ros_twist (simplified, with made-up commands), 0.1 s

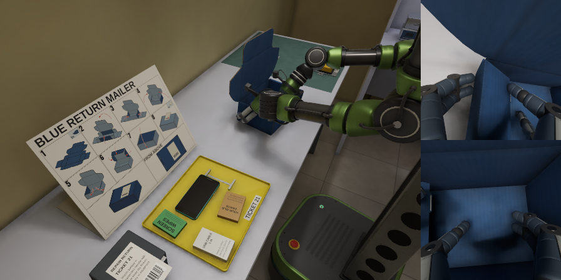R 450 -24 22, 43 -2 -90, 8 -100 5, 72, tips 0 -46 145, 12 44 146, -12 44 146. L 493 104 43, 66 -16 -74, 6 -96 26, 52, tips 0 35 136, 12 -34 138, -12 -35 138. Base. Camera 13 850 667, 50 -56 -66, -74 -67 1

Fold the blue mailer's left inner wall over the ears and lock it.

right_twist: {linear: {x: 0.000, y: 0.000, z: 0.000}, angular: {x: 0.00, y: 0.00, z: 0.00}}
right_gripper: {position: 0.077}
right_thumb: {thumb_x: 0.000, thumb_y: 0.000, thumb_z: 0.000}
right_index: {index_x: 0.000, index_y: 0.000, index_z: 0.000}
right_middle: {middle_x: 0.000, middle_y: 0.000, middle_z: 0.000}
left_twist: {linear: {x: -0.006, y: 0.022, z: -0.028}, angular: {x: 0.20, y: 0.02, z: 0.00}}
left_gripper: {position: 0.050}
left_thumb: {thumb_x: 0.000, thumb_y: -0.010, thumb_z: 0.003}
left_index: {index_x: 0.000, index_y: 0.000, index_z: 0.000}
left_middle: {middle_x: 0.000, middle_y: 0.000, middle_z: 0.000}
cmd_vel: {linear: {x: 0.000, y: 0.000}, angular: {z: 0.00}}
